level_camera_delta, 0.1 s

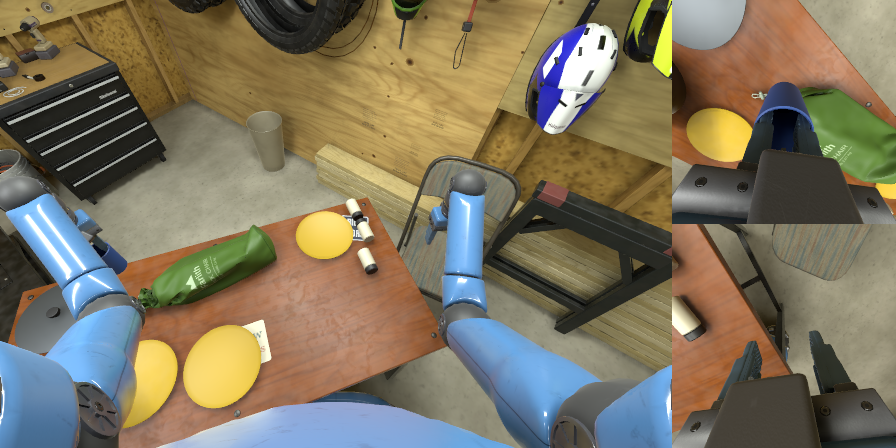R 306 712 466, 0 100 0, 100 0 8, 56. L -611 645 375, 0 100 0, 63 0 78, 26. Base. Head 0 54. Camera 875, 0 81 59, 100 0 0

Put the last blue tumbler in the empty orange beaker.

R500500500 L500500500500500500503 B500500504
